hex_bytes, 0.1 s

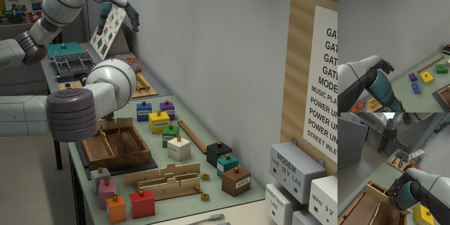R -236 736 1680, -8 99 8, -31 -10 94, 0, tips 21 48 153, 34 68 154, 8 68 155. L -208 476 1914, 0 100 0, -95 0 -32, 119, tips 22 14 152, 34 -129 154, 9 -130 154. Base. Camera 1708, -1 40 92, 100 2 0

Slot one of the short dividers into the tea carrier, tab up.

8007FC821800800800FFF800800800800800800800800800800800800800800800000800800800800800800800800800800800800
